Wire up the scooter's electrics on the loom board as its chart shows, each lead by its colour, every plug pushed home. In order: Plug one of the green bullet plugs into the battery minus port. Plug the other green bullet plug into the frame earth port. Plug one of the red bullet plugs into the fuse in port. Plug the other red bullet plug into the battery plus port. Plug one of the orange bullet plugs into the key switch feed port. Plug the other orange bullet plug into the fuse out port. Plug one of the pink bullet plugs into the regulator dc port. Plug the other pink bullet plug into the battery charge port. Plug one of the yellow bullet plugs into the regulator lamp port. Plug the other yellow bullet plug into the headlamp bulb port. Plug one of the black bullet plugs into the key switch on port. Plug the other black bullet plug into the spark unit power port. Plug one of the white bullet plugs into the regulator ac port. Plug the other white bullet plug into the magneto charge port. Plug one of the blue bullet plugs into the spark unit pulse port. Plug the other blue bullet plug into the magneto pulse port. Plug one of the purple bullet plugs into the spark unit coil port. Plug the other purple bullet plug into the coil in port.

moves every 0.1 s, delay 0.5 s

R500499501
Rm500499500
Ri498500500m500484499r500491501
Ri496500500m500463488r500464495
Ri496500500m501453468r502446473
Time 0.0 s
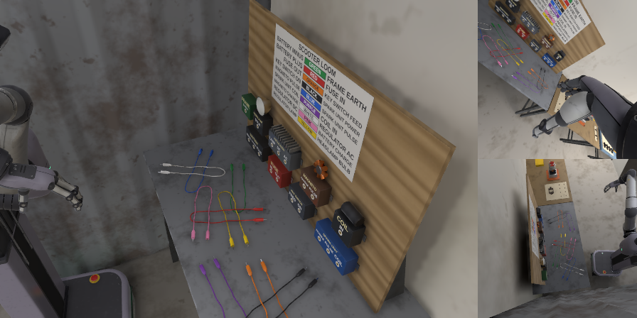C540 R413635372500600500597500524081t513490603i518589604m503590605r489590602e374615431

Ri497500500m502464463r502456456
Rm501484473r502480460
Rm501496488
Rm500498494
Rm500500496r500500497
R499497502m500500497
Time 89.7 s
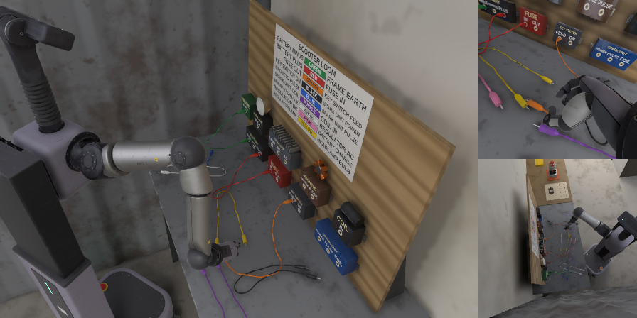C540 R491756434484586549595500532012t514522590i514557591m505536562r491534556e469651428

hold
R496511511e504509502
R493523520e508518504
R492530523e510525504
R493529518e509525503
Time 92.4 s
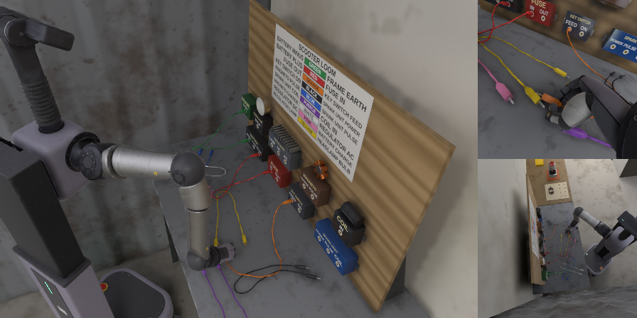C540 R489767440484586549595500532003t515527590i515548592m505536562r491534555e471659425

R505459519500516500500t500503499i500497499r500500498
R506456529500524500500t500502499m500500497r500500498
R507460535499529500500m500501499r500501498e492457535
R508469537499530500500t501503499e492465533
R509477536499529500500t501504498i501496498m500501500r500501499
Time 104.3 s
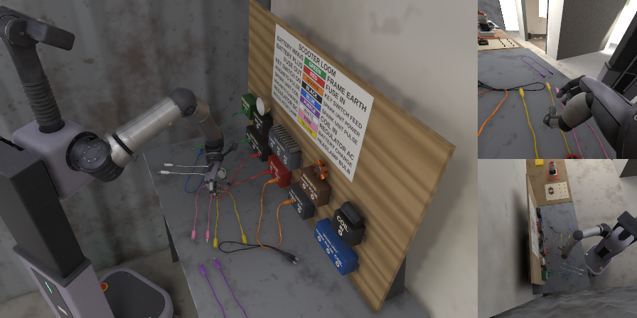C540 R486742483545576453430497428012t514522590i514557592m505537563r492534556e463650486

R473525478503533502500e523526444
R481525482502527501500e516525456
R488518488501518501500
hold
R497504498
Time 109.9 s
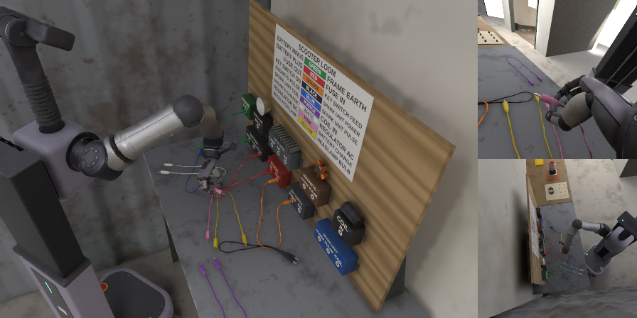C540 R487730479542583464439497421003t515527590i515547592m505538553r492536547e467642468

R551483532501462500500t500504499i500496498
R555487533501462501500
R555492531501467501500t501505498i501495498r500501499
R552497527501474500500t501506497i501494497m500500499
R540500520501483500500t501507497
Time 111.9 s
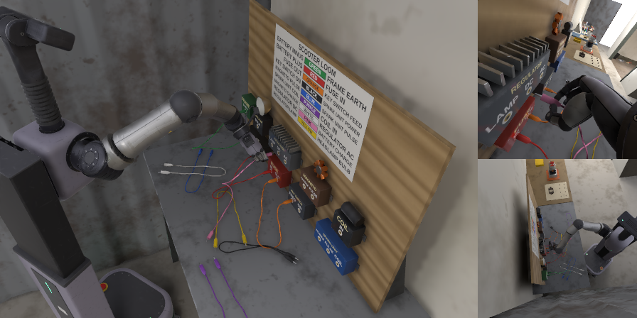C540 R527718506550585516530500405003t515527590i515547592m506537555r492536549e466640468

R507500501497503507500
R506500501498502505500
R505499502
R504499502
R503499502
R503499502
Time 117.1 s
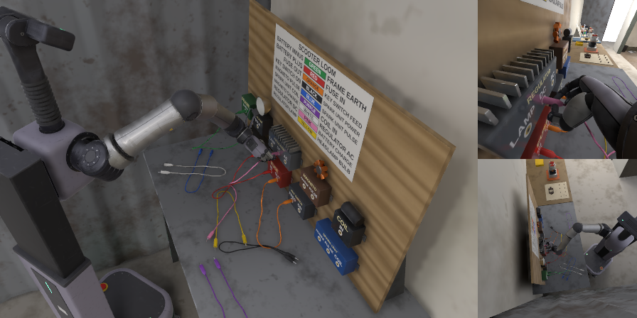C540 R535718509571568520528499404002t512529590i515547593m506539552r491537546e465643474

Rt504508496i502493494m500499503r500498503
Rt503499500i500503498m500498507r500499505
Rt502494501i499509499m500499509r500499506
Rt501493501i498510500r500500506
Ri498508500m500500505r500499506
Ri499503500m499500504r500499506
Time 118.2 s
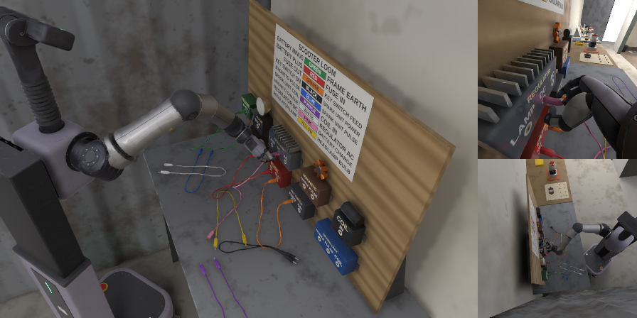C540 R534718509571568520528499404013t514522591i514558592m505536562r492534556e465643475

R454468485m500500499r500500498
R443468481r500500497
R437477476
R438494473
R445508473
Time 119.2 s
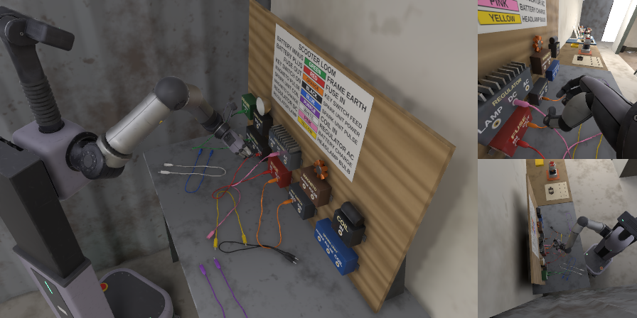C540 R511708500571568521528500404013t514521591i514557592m505536563r492534555e457627464

hold
hold
hold
hold
B503505500
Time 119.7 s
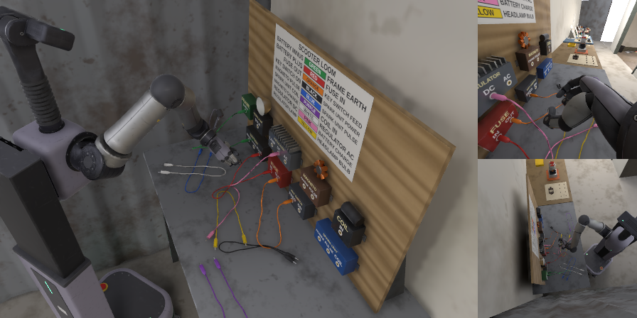C540 R504711496571568520528500404013t514521591i514557592m505536563r492534555e457626464

B510515499
B518526497
B521530497
B517524498
hold
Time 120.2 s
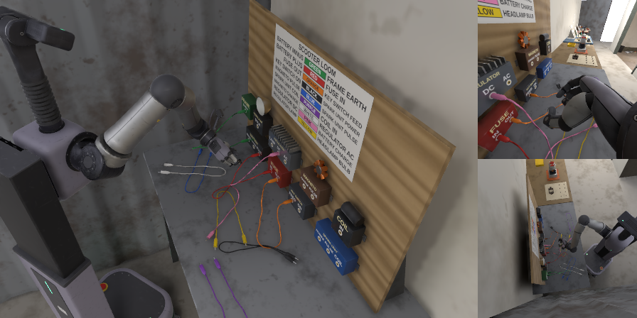C540 R504711496571568520528500404013t514521591i514557592m505536563r492534555e456626464

hold
hold
hold
hold
hold
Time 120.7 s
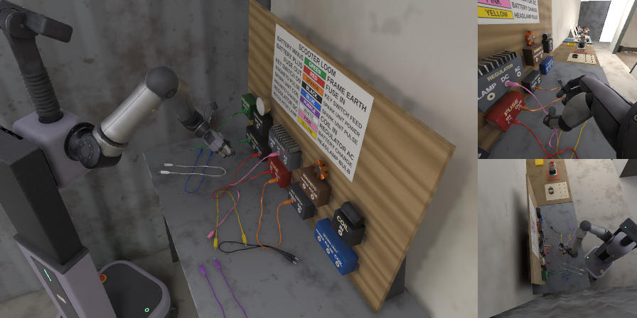C540 R498710510571568519527499404013t514521591i514557592m505536563r492534555e451626477

hold
hold
hold
hold
hold
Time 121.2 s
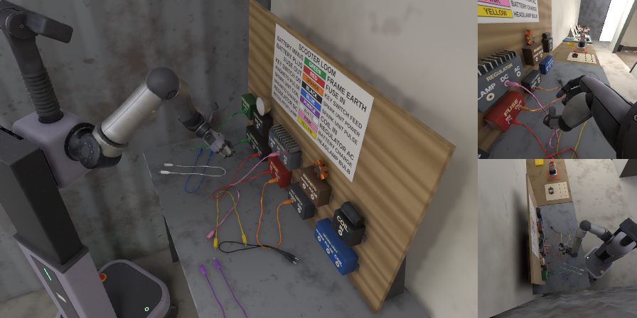C540 R499711508571568520527499404013t514521591i514557592m505536563r492534555e451626476

hold
hold
R494509488
R488519476500501500500
R482531463500506500500
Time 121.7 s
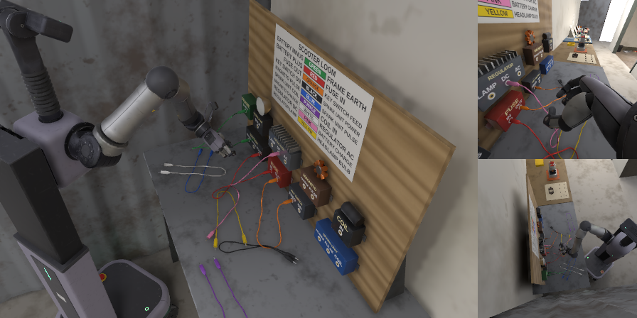C540 R499711508571568520527500404013t514521591i514557592m505536563r492534555e451626476

R479537457500512500500
R480537460499523497500
R482533466499531495500
R485528474498537491500
R487524479498539488500
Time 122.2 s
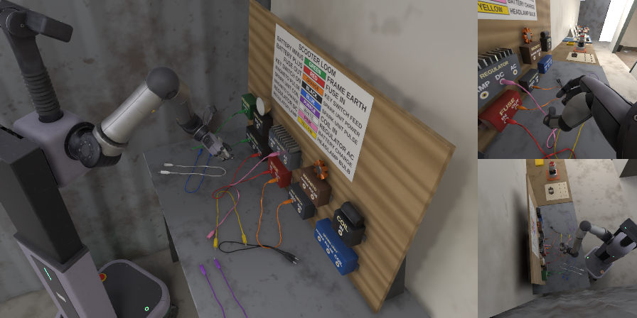C540 R496717501571568518525500403013t514521591i514557592m505536563r492534555e453627475

R488522482496539486500
R489521484494539485500
R491520485493539487500
R492520486493540489500
R493519486494540493500
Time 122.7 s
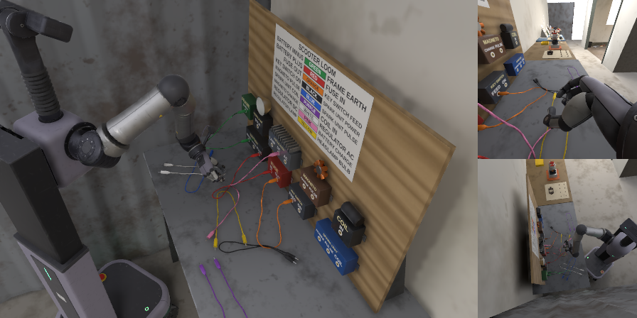C540 R490728488577562490488498401013t514521591i514557592m505536563r492534555e458638483

R494519486496541496500
R495518486500541501500
R496516486504541504500
R496515486509540506500
R497515486513539507500
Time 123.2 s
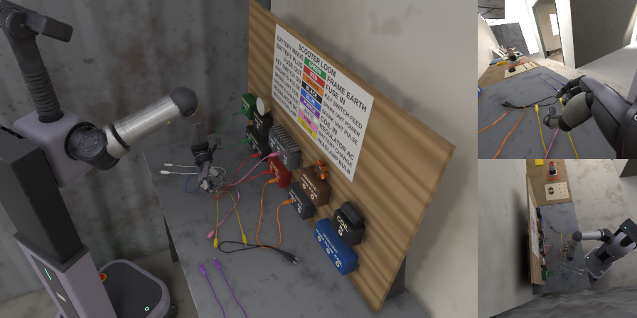C540 R487735481569547445439497420013t514521591i514557592m505536563r492534555e462653491

R497514486517538506500
R498514486519537505500
R498514487520537503500
R497515486520537502500
R497517486519537500500
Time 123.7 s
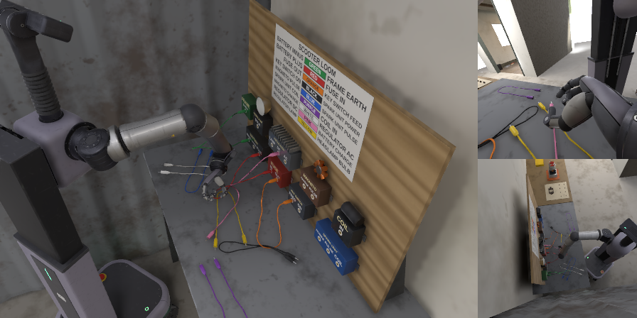C540 R484742475529553420407496463013t514521591i514557592m505536563r492534555e468664484

R497518486517537498500
R497519487513535498500
R497519490509530498500
R498514493505520499500e499513477
R498508497502511499500
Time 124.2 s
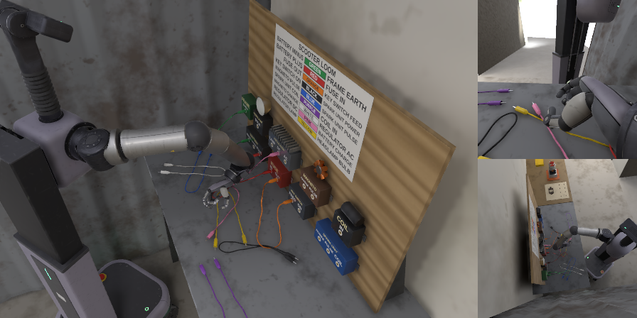C540 R482750469486574435401494515013t514521591i514557592m505536563r492534555e471668467

hold
hold
R499499500
hold
hold
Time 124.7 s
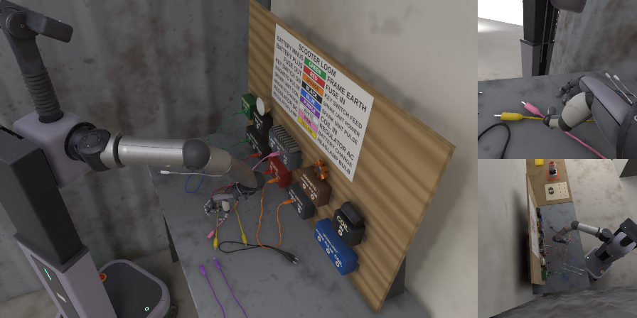C540 R481756467469581450410493544013t514521591i514557592m505536563r492534555e471673454

R497510488500504500500
R494520476500508500500e497515484
R493526473500508500500
R493524479
R493518489
R493512497
R493508502e499507497
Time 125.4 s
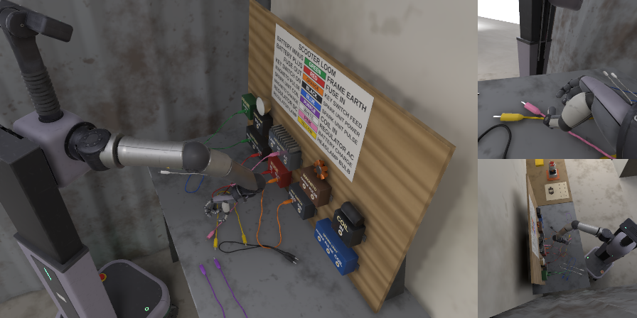C540 R481757465467581451412493547013t514521591i514557592m505536563r492534555e471674452

R493505503
R494504502
R495503502t500501500
hold
Rt498502500
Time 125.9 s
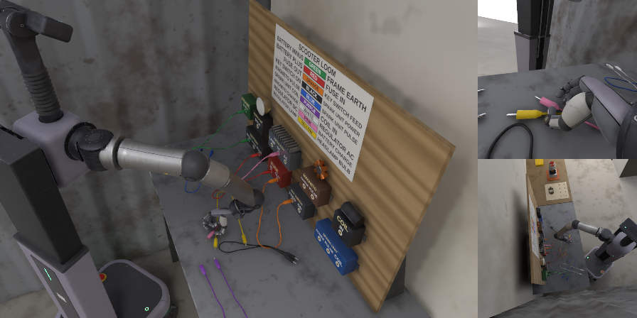C540 R478766459465581453415493552013t514521591i514557592m505536563r492534555e470679450

hold
hold
Rt497503500
Rt496503500
hold
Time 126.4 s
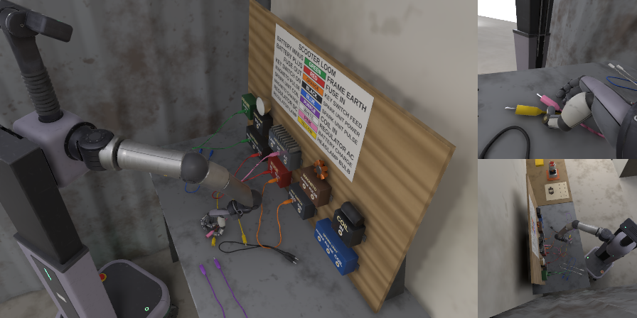C540 R477766460465581453415493552014t516521591i514557592m505536563r492534555e470679449

Rt498501500i501495500m501500499
Rt498500500
Ri500495500
Ri500495500
R498501500i500495500
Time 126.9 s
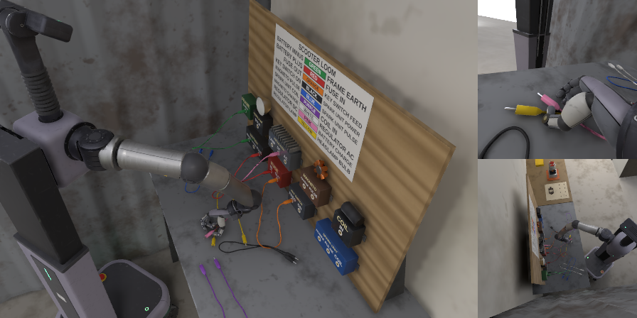C540 R477767460465581453415494552014t516521590i514557592m505536563r492534555e470679449

Ri501495500
Ri501495500
Ri501495500
Ri501495499
Ri501495499
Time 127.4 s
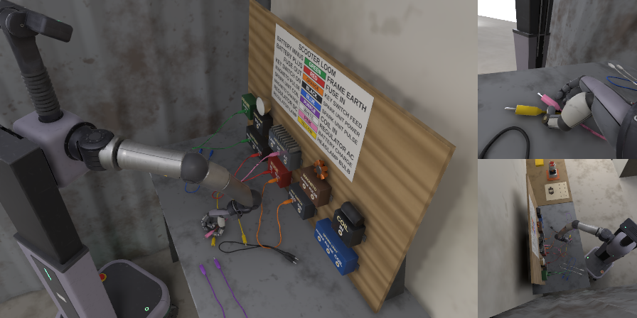C540 R477767460465581453415493552010t516521590i515550592m506536562r492534555e470679449

Ri500499499
Rt498503500i500498499
Rt498506499i500496497m500500498r500500498
Rt499508498i501494496m500500497
R498497501i501493496r500500497
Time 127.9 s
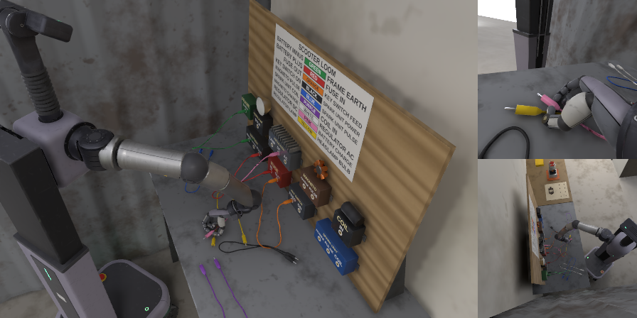C540 R477767460465581453415493552007t516521590i517543592m506536562r492534555e470679449

R498488503t499506498m500500497
R498477510500494500500i501491495m500500497r500500498
R499465521500483498500t499506497r500500498
R499460533500472497500i499491494m500500497r500500498
R500462543500464496500
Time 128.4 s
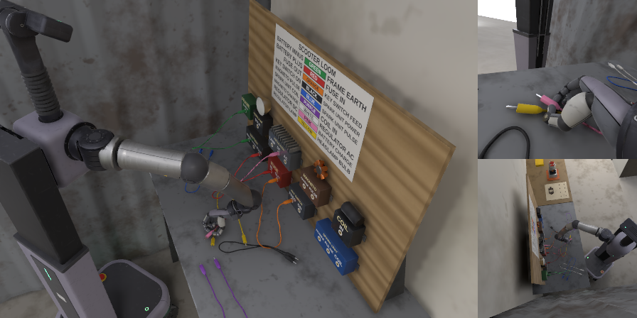C540 R477767460465581453415493552004t517524590i516544592m506536560r492534554e470679449

R501468549500461495500m500500498r500500498
R501475552500460495500
R502480553501460495500t500506496m500501498r500501498
R502484554501459495500
R503486555502459495500
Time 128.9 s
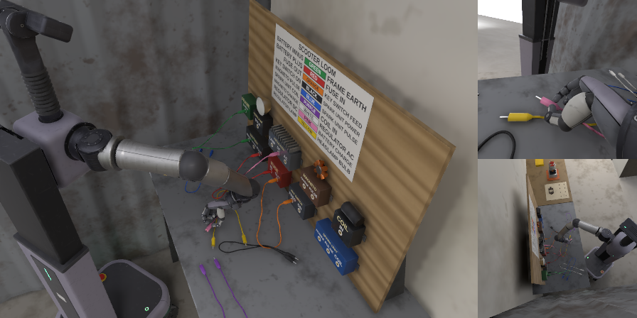C540 R477757466475581448407495536003t515525592i516544593m506537556r492534550e470673449

R504489555502459496500
R505491555503459496500r500501499
R506493555503460496500
R507494555504460496500
R508496555504459497500
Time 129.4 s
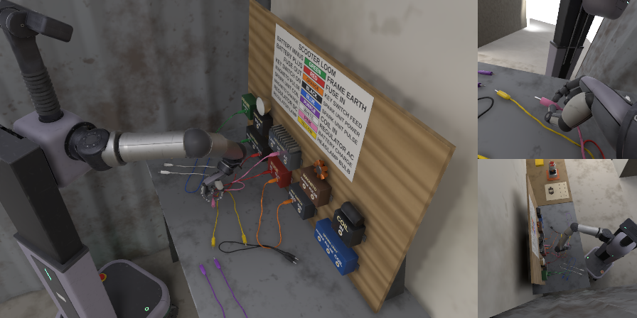C540 R479748486510582444401501483003t515525591i517544593m506537553r492535548e471666469

R510497555505459498500
R512498555505459498500
R514499554505460498500
R516500554505460499500
R519502554505459499500
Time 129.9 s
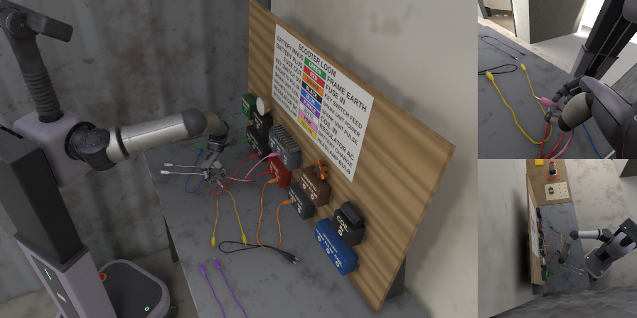C540 R483745507541583461424507436003t515525591i517544593m506538553r492536547e466663488

R522503553505459500500
R527504552505459500500
R532506550505460501500
R535507545504465501500t501506496r500501500
R536508537504472500500
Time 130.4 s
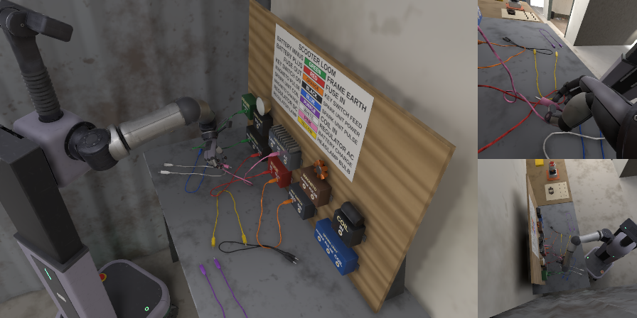C540 R489745529555583493468514406003t515525591i517544593m506538553r492536547e461663499

R530506526503481500500
R520503514
R509501506
hold
R500499500
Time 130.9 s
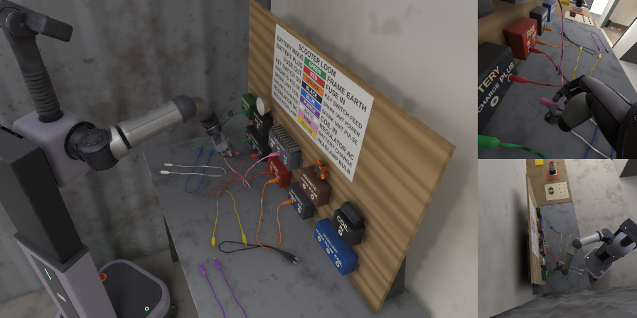C540 R500748550549583526518519403003t515525591i517544593m506538553r492536547e458666503

hold
hold
hold
hold
hold
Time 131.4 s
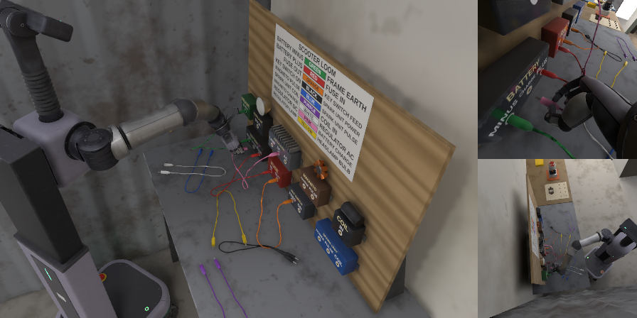C540 R507749555545583533530521407003t515525591i517544593m506538553r492536547e458669504

R498499499
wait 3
R503497497501495495500
R507496495503491491500
R509496495503491491500
R507497498
R506498500
R505498502
R504499502t502506496
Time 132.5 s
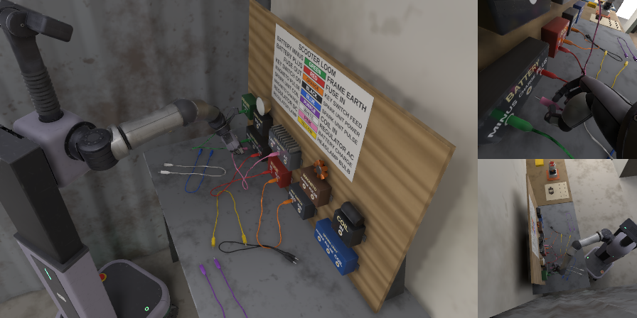C540 R507749555546582535532521408003t515525591i517544593m506538553r492536547e459668503

R503499502
R503499502
R503499502
R503499501
hold
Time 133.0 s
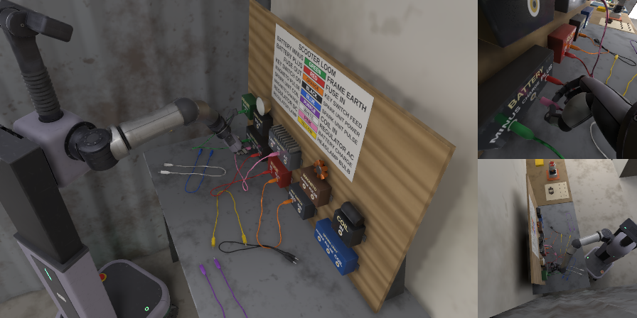C540 R511748554549578540539521410003t516525591i517544593m506538553r492536547e459667502

hold
hold
R500499501502501496500t500509495i502489492
R500500501504502492500t501517490i503483486m500500501r500499501
R500500501506503488500t502524484i506477478
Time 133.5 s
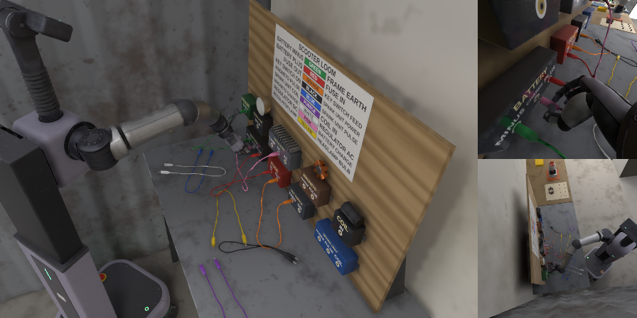C540 R512748555549578540539521410003t517525591i517544593m506538553r492536547e459668502

R500500500506503487500
R502499501505503490500t503525482i507476477m500500499r500500499
R504499502
R506499503501501497500t502526481r500501499
R508499503
R509500504
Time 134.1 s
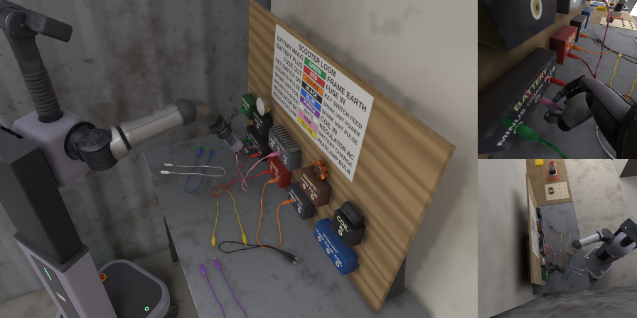C540 R512748555555572542539521411003t516525592i516544593m506537554r492536548e458668503

R507500505t500521485i504484484
R505499505
Rt500520487i504485486
R502500503t499517489i503487488
Rt499516490i503488489m500500501r500499501
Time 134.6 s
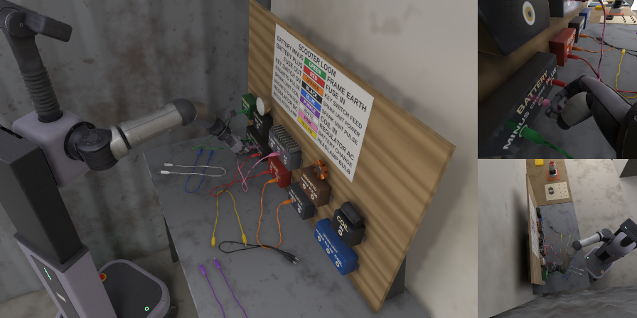C540 R514748556561567543539521411000t518531589i517538590m506537553r492536547e458669505

Rt499514491i503490490
Rt499511493i502492493m500501499r500501499
R499499500t499510493i502493493m500500498r500501498
R499499500t498506496i501495496m500500498
Rt497501499i500500499m500501498r500501498
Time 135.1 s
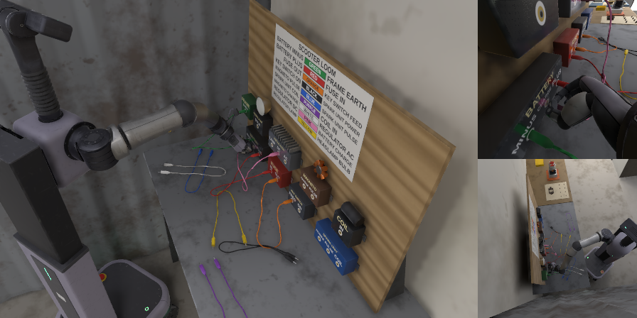C540 R516748557561567543539521411000t518532589i517538590m506537553r492536547e457671505

Rt497497501i500503502
Rm500500502r500499502
Rt498500500i501500500m500499504r500498504
Rt500511494i502491493m500498505
Rt502519487i504483485
Rt503520486i504483485m499500500r500501500
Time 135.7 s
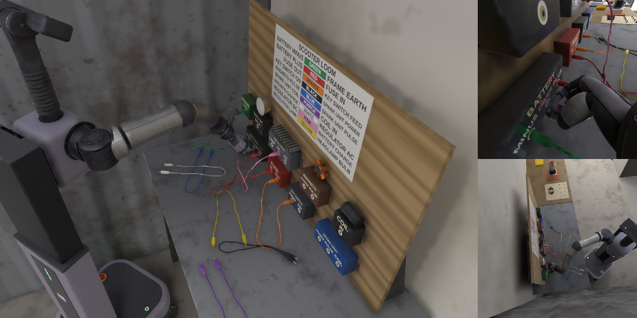C540 R516748558561567543539521411000t517531589i517541589m506539550r492537545e457671505

Rm500501498r500501499
Rr500501498
Rt503520486
Ri505483485m500500499
Rt502517489i504486488m500500501r500500501
